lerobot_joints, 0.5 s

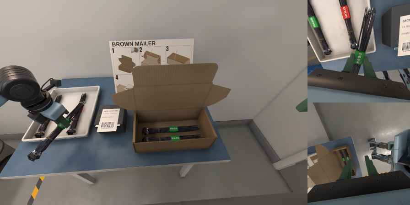R joints 156 63 -83 132 -47 107 -13, 284 -259 373, 0 0 -100, -100 0 0, 36. L joints 111 63 -89 112 81 -86 26, 479 327 111, 8 4 -100, -40 -91 -7, 26. Torso joints 404. Base. Camera 193 -5 526, 66 -4 -75, -6 -100 0
{"right_j1.pos": 156.4, "right_j2.pos": 62.9, "right_j3.pos": -82.9, "right_j4.pos": 131.9, "right_j5.pos": -46.5, "right_j6.pos": 107.2, "right_j7.pos": -12.9, "right_grip.pos": 33, "left_j1.pos": 110.6, "left_j2.pos": 62.6, "left_j3.pos": -88.7, "left_j4.pos": 112.5, "left_j5.pos": 80.7, "left_j6.pos": -86.2, "left_j7.pos": 26.3, "left_grip.pos": 24, "t1.pos": 403.5, "forward.pos": 0.0, "left.pos": 0.0, "turn_left.pos": 0.0}

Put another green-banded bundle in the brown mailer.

{"right_j1.pos": 156.5, "right_j2.pos": 62.8, "right_j3.pos": -82.8, "right_j4.pos": 131.9, "right_j5.pos": -46.5, "right_j6.pos": 107.3, "right_j7.pos": -12.9, "right_grip.pos": 33, "left_j1.pos": 113.2, "left_j2.pos": 52.7, "left_j3.pos": -89.1, "left_j4.pos": 127.5, "left_j5.pos": 79.8, "left_j6.pos": -90.5, "left_j7.pos": 33.3, "left_grip.pos": 0, "t1.pos": 403.0, "forward.pos": -0.2, "left.pos": 0.1, "turn_left.pos": 0.0}
